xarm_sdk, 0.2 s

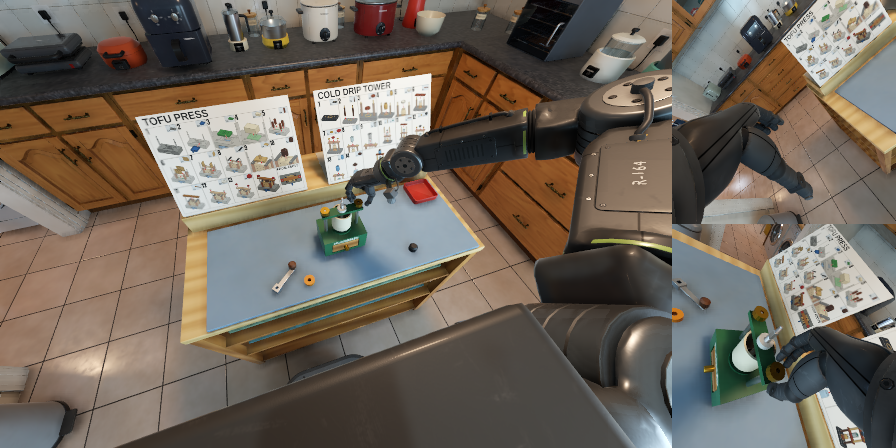R 516 -213 974, -1 -1 -100, 70 72 -1, 30, tips 13 18 105, 20 61 106, 5 60 105, -8 34 55, -17 32 49. L 326 488 1186, 0 0 -100, -100 0 0, 81, tips 13 10 103, 18 -89 104, 3 -89 105, -11 -90 102, -24 -88 86. Base. Head -17 54. Camera 122 -21 1463, 56 -17 -81, -29 -96 0
right.set_servo_cartesian([515.6, -213.0, 974.1, -179.2, 0.1, 135.8])
right.set_gripper_position(319)
right.move_thumb(12.6, 17.8, 104.6)
right.move_index(20.3, 60.9, 105.6)
right.move_middle(5.3, 60.3, 105.3)
right.move_ring(-8.0, 33.7, 55.1)
right.move_little(-17.5, 32.3, 48.9)
left.set_servo_cartesian([325.6, 488.2, 1185.9, 179.9, -0.1, -90.0])
left.set_gripper_position(850)
left.move_thumb(12.6, 10.3, 103.3)
left.move_index(17.8, -89.0, 104.3)
left.move_middle(3.4, -89.5, 105.3)
left.move_ring(-10.6, -90.1, 102.1)
left.move_little(-23.7, -87.8, 85.8)
base.move(0.0, 0.0, 0.0)
head.move(-17.1, 54.4)

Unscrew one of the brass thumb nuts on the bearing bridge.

right.set_servo_cartesian([515.2, -210.9, 974.9, -179.4, 0.1, 115.8])
right.set_gripper_position(316)
right.move_thumb(13.2, 17.2, 104.6)
right.move_index(20.3, 60.4, 105.6)
right.move_middle(5.2, 60.6, 105.6)
right.move_ring(-8.0, 33.6, 55.2)
right.move_little(-17.9, 32.4, 49.4)
left.set_servo_cartesian([325.5, 488.5, 1186.0, 179.9, -0.1, -90.0])
base.move(0.1, 0.0, 0.0)
